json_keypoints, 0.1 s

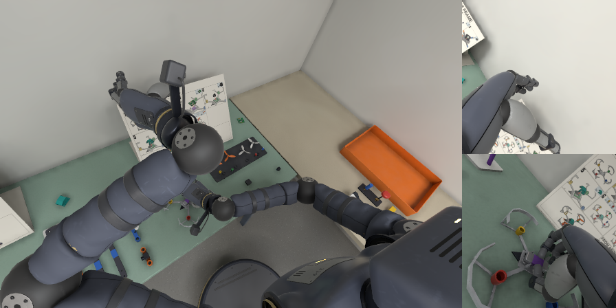R 492 183 8, 23 5 -97, 86 46 23, 4, tips 18 33 106, 19 59 108, 6 44 64, -10 42 58, -22 41 53. L 560 241 536, 90 -38 -20, -35 -92 18, 96, tips 15 12 123, 21 -106 124, 4 -106 125, -13 -107 122, -28 -104 102. Base. Camera 178 285 845, 45 -34 -83, -39 -91 16
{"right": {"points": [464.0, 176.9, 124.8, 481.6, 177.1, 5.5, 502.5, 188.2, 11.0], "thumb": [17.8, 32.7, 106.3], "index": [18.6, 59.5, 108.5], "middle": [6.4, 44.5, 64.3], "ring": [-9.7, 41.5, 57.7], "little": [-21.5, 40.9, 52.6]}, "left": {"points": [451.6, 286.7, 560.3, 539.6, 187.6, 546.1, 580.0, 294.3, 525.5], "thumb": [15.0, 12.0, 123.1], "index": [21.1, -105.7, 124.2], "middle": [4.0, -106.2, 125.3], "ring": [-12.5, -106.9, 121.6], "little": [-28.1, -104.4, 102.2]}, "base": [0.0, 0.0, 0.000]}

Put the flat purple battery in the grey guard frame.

{"right": {"points": [465.1, 174.6, 123.8, 482.2, 179.8, 4.8, 499.5, 188.8, 9.3], "thumb": [18.4, 35.8, 105.0], "index": [19.6, 54.5, 105.5], "middle": [6.4, 44.0, 64.5], "ring": [-10.7, 42.5, 56.7], "little": [-21.2, 40.9, 52.6]}, "left": {"points": [451.6, 286.6, 560.4, 539.6, 187.5, 546.2, 580.1, 294.2, 525.6]}}
